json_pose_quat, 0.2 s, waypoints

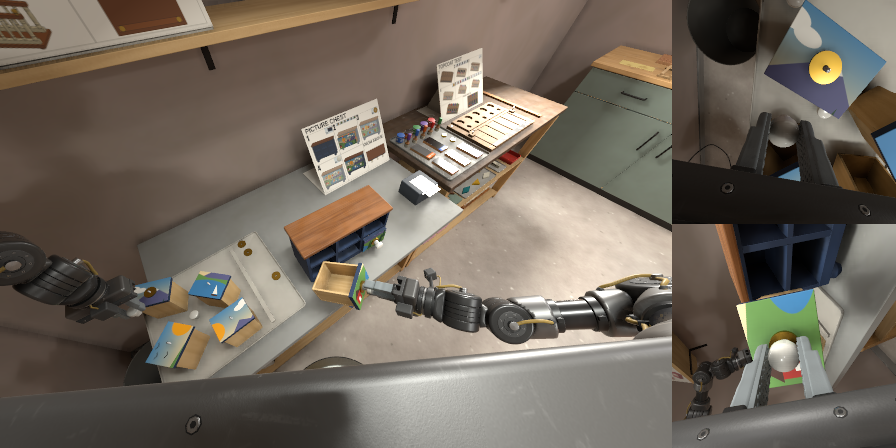R 337 -113 212, 43 83 -34, -14 -31 -94, 26. L 341 515 169, 1 0 -100, 50 -86 0, 26. Base. Camera 122 -6 796, 59 -5 -81, -8 -100 0
{"right": {"position": [0.337, -0.113, 0.212], "rotation": [0.555, -0.798, 0.186, -0.141], "gripper": 0.026}, "left": {"position": [0.341, 0.515, 0.169], "rotation": [0.000, 0.965, 0.261, 0.003], "gripper": 0.026}, "base": [0.000, 0.000, 0.000]}

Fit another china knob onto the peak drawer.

{"right": {"position": [0.318, -0.111, 0.173], "rotation": [0.583, -0.740, 0.256, -0.216], "gripper": 0.000}, "left": {"position": [0.382, 0.516, 0.192], "rotation": [0.000, 0.933, 0.360, 0.003], "gripper": 0.000}}
